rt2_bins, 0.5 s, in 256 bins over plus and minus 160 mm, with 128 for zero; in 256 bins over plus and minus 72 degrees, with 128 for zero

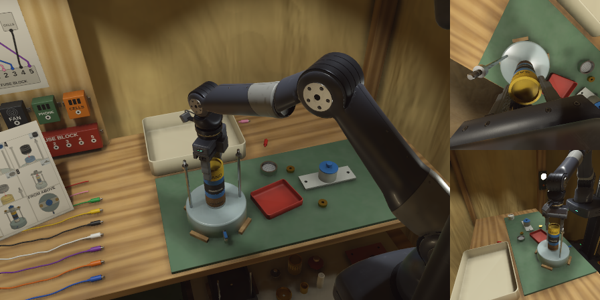R 525 364 1006, 0 0 -100, 79 -61 0, 57. Base. Camera -299 498 1761, 75 -16 -64, -24 -97 -5

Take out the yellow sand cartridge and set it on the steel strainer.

0 138 122 153 128 128 128 142 128 128 128
